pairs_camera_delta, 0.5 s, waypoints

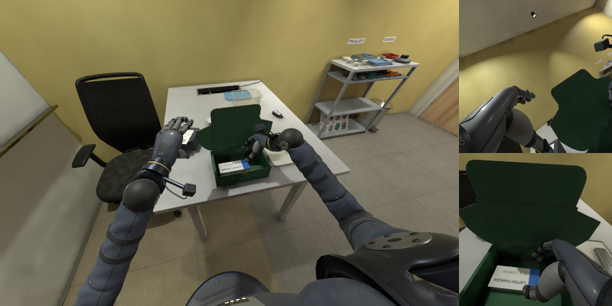R 74 1 663, -54 62 58, -1 -69 73, 58, tips 15 10 125, 24 84 126, 6 83 125, -10 41 66, -21 39 59. L -137 -45 508, 18 -21 96, -11 97 23, 96, tips 15 12 123, 21 -106 124, 4 -106 125, -13 -107 122, -28 -104 102. Camera 1304, 0 -71 -71

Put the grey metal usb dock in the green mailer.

R: position x=+114 y=-34 z=+1 rotation rx=-3.8 ry=+26.9 rz=+19.5 grip=-2 thumb thumb_x=+0 thumb_y=+1 thumb_z=+0 index index_x=+0 index_y=-1 index_z=+0 middle middle_x=+0 middle_y=+0 middle_z=+1 ring ring_x=+0 ring_y=+0 ring_z=+0 little little_x=+0 little_y=+1 little_z=+1 | L: position x=+0 y=+0 z=+0
